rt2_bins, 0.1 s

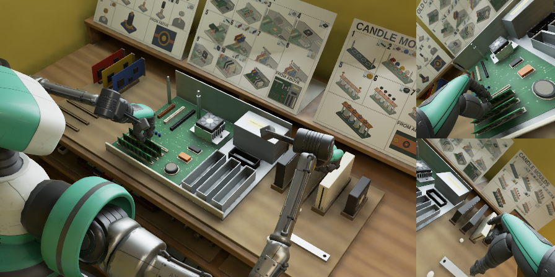R 458 -510 182, 1 -1 -100, 100 0 1, 72, tips 15 -12 123, 16 106 124, 6 44 75, -10 40 66, -21 39 60. L 495 -14 61, 4 5 -100, -99 13 -4, 0, tips 14 -39 124, 24 -52 126, 6 -54 125, -10 -43 56, -22 -42 51. Base. Camera -352 -671 1026, 65 35 -68, 47 -88 0

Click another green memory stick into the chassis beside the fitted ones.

0 128 128 128 128 128 128 63 128 128 128 128 128 128 128 128 128 128 128 128 128 128 128 128 128 126 127 129 128 255 128 128 128 128 128 128 128 128 128 128 128 128 128 128 128 128 128 128
